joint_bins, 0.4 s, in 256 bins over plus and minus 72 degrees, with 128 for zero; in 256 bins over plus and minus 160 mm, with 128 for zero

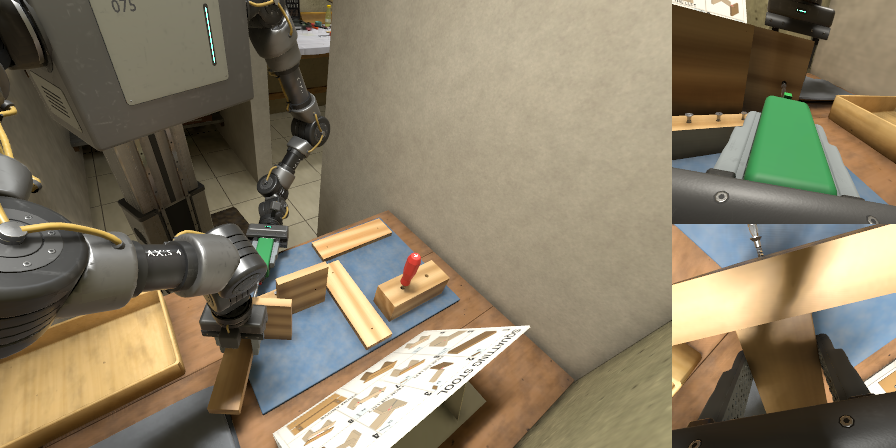R joints 78 20 -123 102 -58 -20 -134, 424 -178 90, 2 -4 -100, 82 57 -1, 55. L joints 8 29 -96 87 45 21 -154, 289 14 82, 59 -81 1, -81 -59 0, 42. Torso joints 914. Base. Camera 712 -336 723, -38 63 -68, 81 58 9

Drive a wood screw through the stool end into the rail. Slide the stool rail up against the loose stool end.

128 128 128 128 128 128 128 104 128 128 128 128 128 128 128 75 128 128 128 128
